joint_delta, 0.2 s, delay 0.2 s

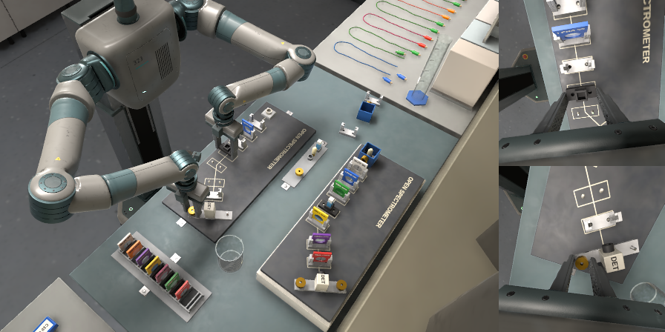R joints 104 48 -118 126 -92 70 -25, 487 -240 26, 0 0 -100, 98 19 0, 34. L joints 77 18 -84 126 81 -99 17, 417 16 34, 0 1 -100, 100 0 0, 63. Torso joints 750. Base. Camera 1043 -646 1243, -35 45 -82, 78 62 0

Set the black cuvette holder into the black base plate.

R510499491501505493041500 L493500493496489504495494 T498 B500500500
